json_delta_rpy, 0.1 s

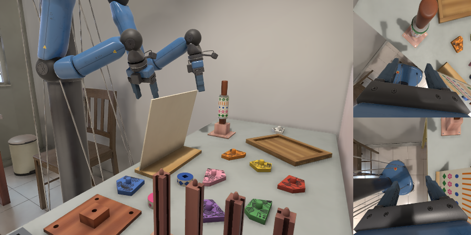R 304 -124 211, 12 40 -91, 96 -28 0, 69. L 513 56 225, 18 2 -98, 11 -99 0, 70. Base. Camera 527 -995 346, -11 96 -24, 99 12 0

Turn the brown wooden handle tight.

{"done": true}
